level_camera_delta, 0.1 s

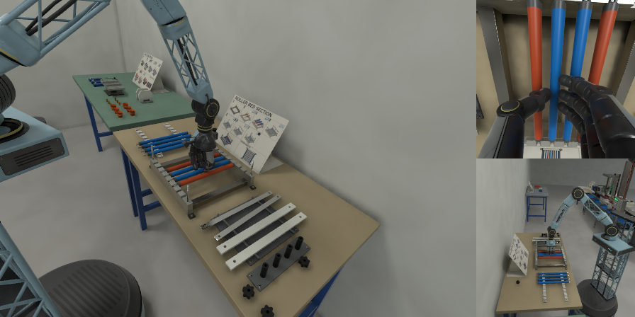R -95 591 849, 0 100 -1, -63 0 78, 10, tips 0 -19 176, 30 13 179, 0 14 178, -30 14 179. Base. Camera 1519, 6 53 84, 99 -10 0

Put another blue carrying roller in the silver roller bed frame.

R500501500500500500490t500508498i500498499m500496499r500494498 B500500500
